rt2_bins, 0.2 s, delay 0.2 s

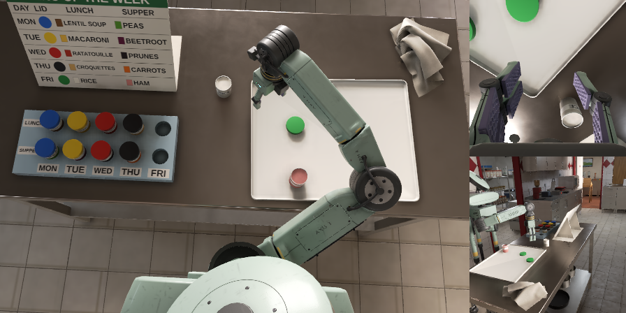R 691 -53 122, -1 1 -100, -66 75 1, 66. Base. Camera 236 6 1129, 27 2 -96, 6 -100 -1

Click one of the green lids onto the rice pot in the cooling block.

0 143 94 119 128 129 105 115 128 128 128
